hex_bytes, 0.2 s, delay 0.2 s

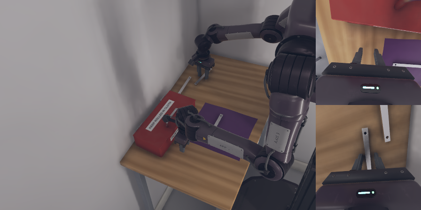R 115 1115 1238, 0 100 0, -77 0 64, 34. L -9 1081 768, -9 99 5, 50 0 86, 34. Base. Camera 1130, -8 73 68, 99 11 0

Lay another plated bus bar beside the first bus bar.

808803803800800800FFF800800800800800800B04800800800
